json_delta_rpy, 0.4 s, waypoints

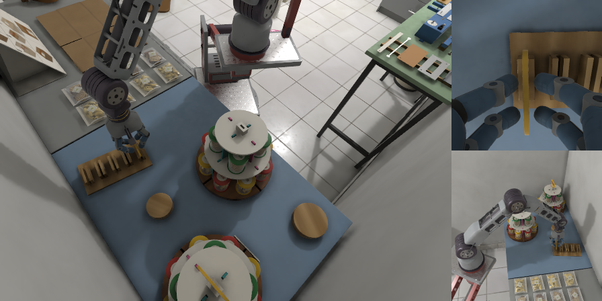R 689 -473 862, -1 0 -100, 37 -93 0, 14, tips 18 -15 147, 18 15 147, -18 15 147, -18 -15 147. Base. Camera 1131 -293 1543, -47 14 -87, 18 98 7

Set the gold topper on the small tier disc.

{"arm": {"position": {"x": 0.0, "y": 0.1, "z": 0.3}, "grip": 0.01, "thumb": {"thumb_x": 0.0, "thumb_y": 7.1, "thumb_z": 0.0}, "index": {"index_x": 0.0, "index_y": -7.6, "index_z": 0.1}, "middle": {"middle_x": 0.0, "middle_y": -6.6, "middle_z": 0.1}, "ring": {"ring_x": 0.0, "ring_y": 6.6, "ring_z": 0.1}}, "base": {"forward": 0.1, "left": -0.1, "turn_left": 0.0}}
